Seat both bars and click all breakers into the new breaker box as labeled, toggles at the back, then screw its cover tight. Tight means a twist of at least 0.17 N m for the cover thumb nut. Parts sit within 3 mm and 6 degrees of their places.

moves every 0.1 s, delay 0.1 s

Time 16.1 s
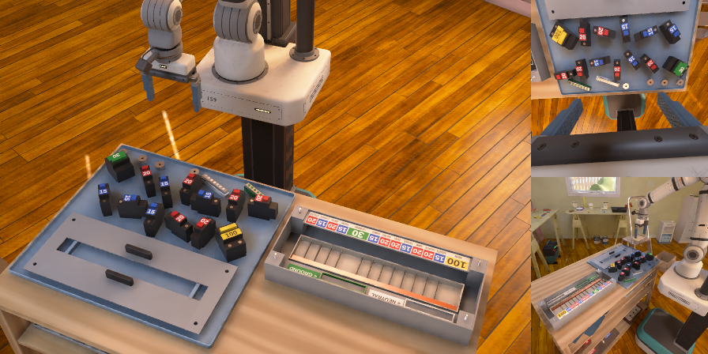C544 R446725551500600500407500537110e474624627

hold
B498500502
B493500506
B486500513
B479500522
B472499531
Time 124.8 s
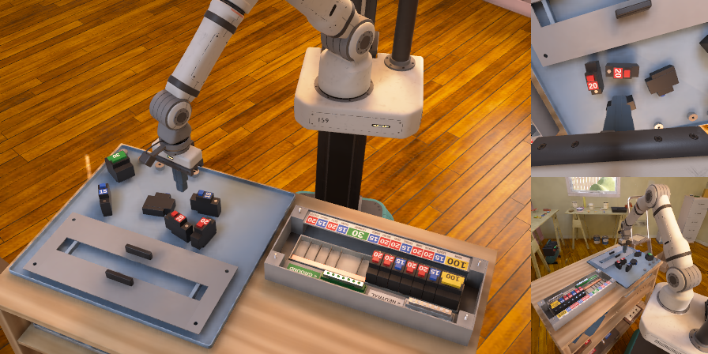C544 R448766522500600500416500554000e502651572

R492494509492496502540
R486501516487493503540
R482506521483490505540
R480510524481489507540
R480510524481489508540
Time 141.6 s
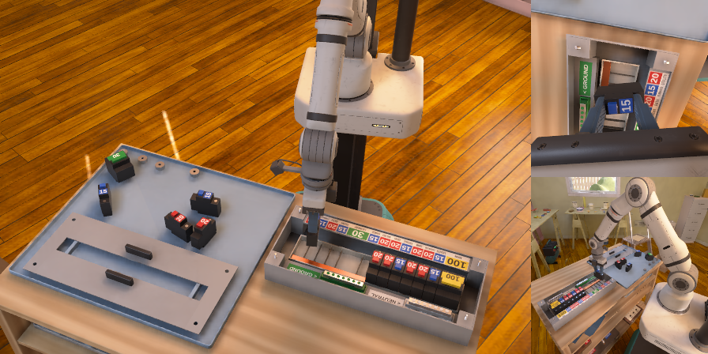C544 R531773496500600500524500597039e543646556

R551507475500513500500
R542511480499507500500
R531515485500503499500
R517515491500501499500
R507512496
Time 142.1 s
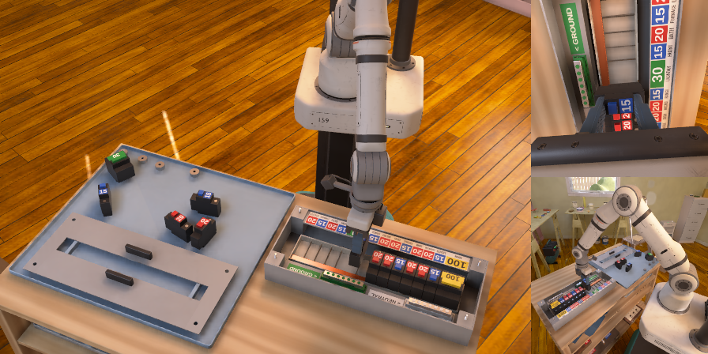C544 R553779485500600501540499592039e553653548

R502506500
R500501500
hold
hold
R501501500
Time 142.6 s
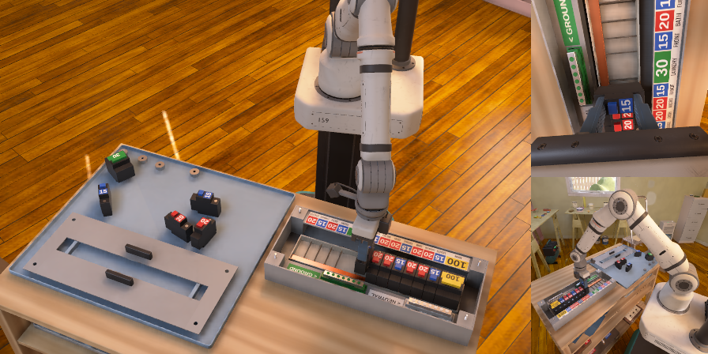C544 R554782485501600500540499592039e553654547

R503504500500500501500
R502507500
R501508501
R500509501
R500509500
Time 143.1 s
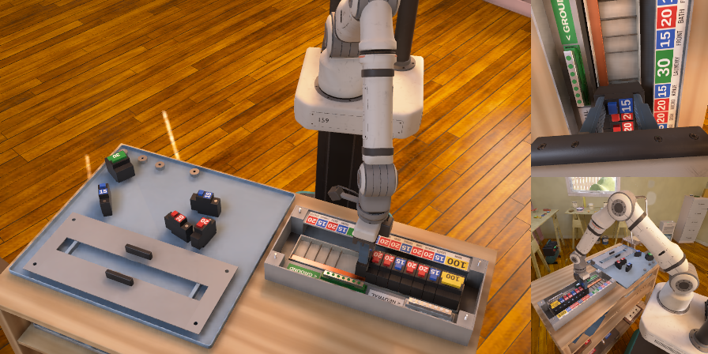C544 R554784485500600501540500592039e554656545

R500509500
R499509500
R500510501
R500512500
R500516500
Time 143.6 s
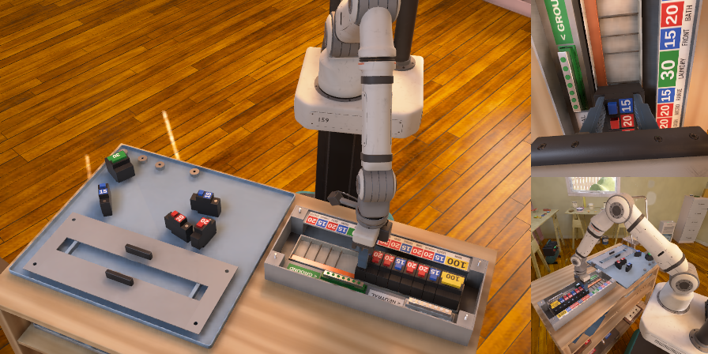C544 R554788485500600500540500592039e554658543

R500520500
hold
R500520500500500500500
hold
hold
R500510500
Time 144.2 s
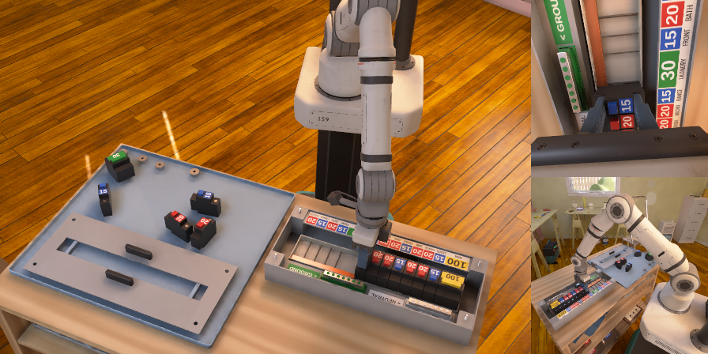C544 R554788485500600500540500592039e554659543

R500502500500500500513
R500500500
hold
hold
hold
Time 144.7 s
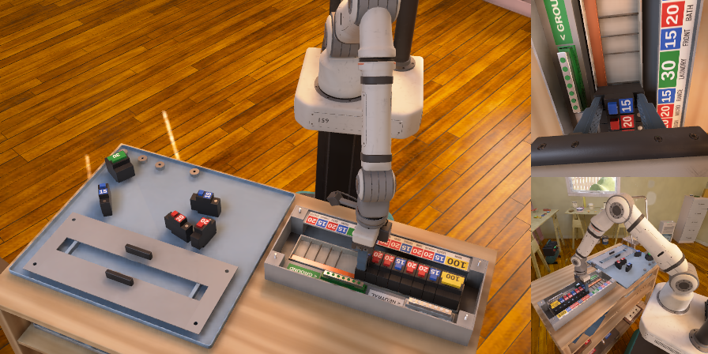C544 R554788485500600500540500592052e554658543

hold
R500498500
R499491501
R495483503
R483475510500499500500
R470472518500497500500
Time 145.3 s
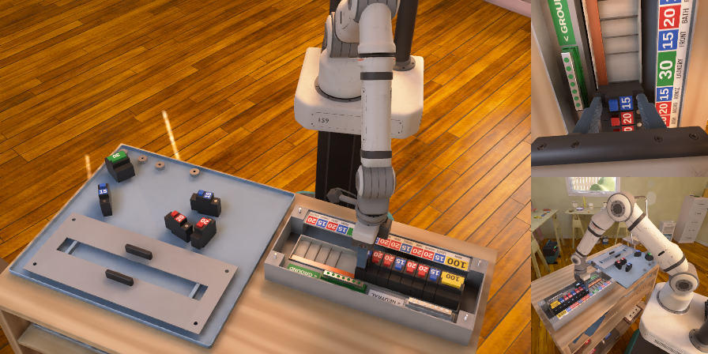C544 R553783486500600500540500592052e552654547

R456477525500493500500
R448486530500491500500
R445494532501489500500
R444498533501488500500
R444501533500487500500
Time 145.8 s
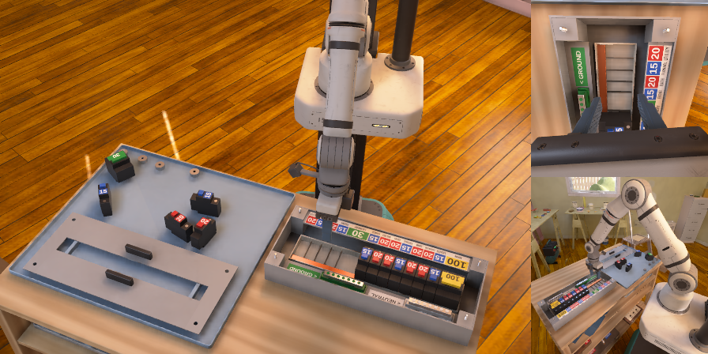C544 R531775498500600500528500596052e542646557

R443501533500488501500
R443502534500488501500
R444502533500487501500
R444502533500487500500
R444501533501488500500
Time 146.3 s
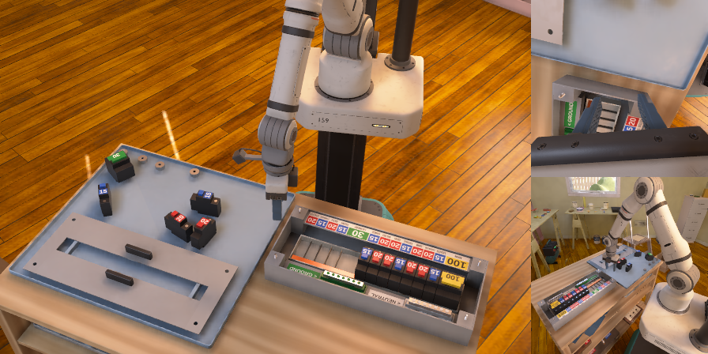C544 R502776515500600499506501600052e526643565

R444502533501488501500
R443502532501487501500
R443502532500487501500
R443502533500488500500
R444502533500488500500
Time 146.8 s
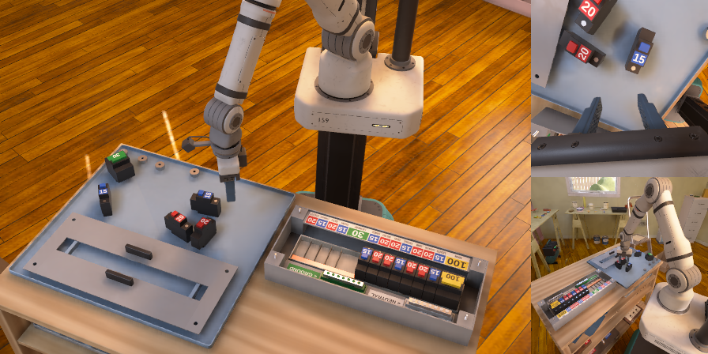C544 R470777533501600499482501598052e507646575

R444501533501487501500
R443502532501487501500
R443502532500487501500
R444502533500488500500
R444501533500488500500
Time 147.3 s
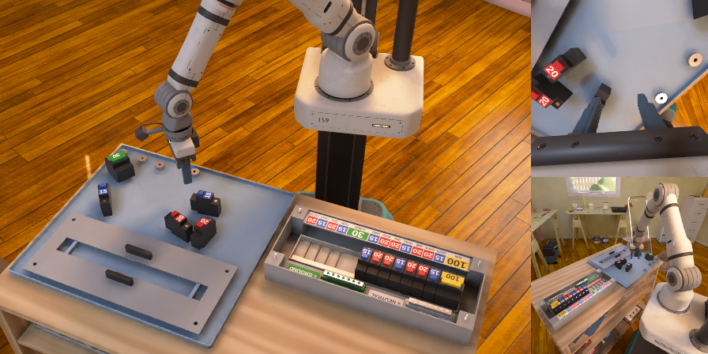C544 R440778550501600499460501592052e492652584

R444502533500489501500
R444503532500490501500
R445502532501491501500
R447502531501493501500
R454503527
